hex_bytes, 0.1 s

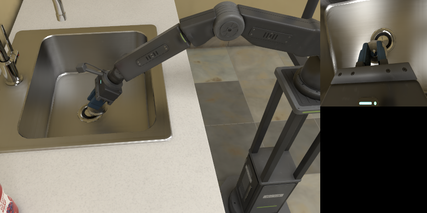R -213 752 700, -62 78 -11, -18 0 98, 19. Camera 1571, 0 74 67, 100 -1 0

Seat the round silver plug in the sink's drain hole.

805821827800800800FFF
